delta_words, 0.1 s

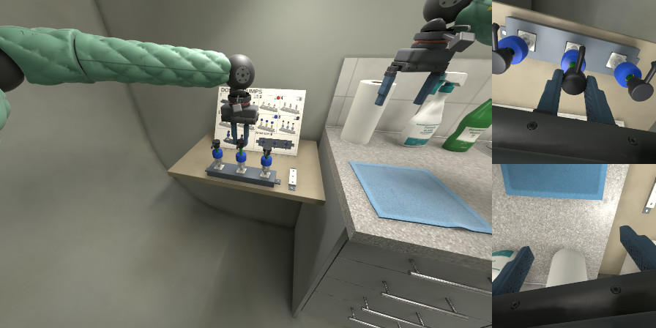R 439 125 486, 0 100 0, -100 0 -8, 110. L -20 267 514, 0 100 0, -96 0 27, 28. Camera 427, 0 58 81, 100 0 0

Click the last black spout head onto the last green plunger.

R right 0 L right 1 down 4 close 9
